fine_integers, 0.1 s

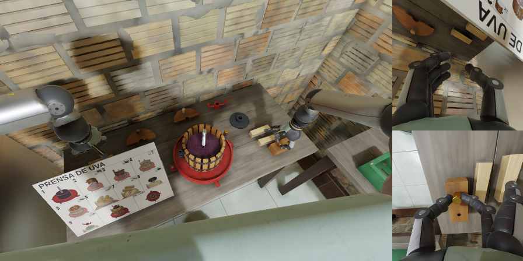R 495 -490 78, -2 8 -100, 97 26 0, 13, tips 0 -17 144, 23 92 138, 0 13 146, -23 94 136. L 502 331 273, 31 28 -91, -67 75 0, 27, tips 0 23 145, 23 -22 146, 0 -21 147, -23 -21 147. Base. Camera 125 -11 873, 54 -8 -84, -15 -99 0
49496,-48990,7791,-18733,-24352,-762,1256,0,-1730,14386,2303,9162,13807,0,1297,14575,-2303,9441,13599,50240,33074,27270,-9719,25526,2138,2716,0,2345,14503,2303,-2188,14627,0,-2140,14669,-2303,-2115,14671,0,0,0

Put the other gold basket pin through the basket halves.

49443,-48829,10769,-18747,-24345,-755,0,0,-25,13683,2303,8662,14107,0,-1303,13276,-2303,8741,13999,50224,33078,27287,-9718,25515,2130,2773,0,2393,14511,2303,-2214,14620,0,-2216,14668,-2303,-2093,14686,-5,2,2
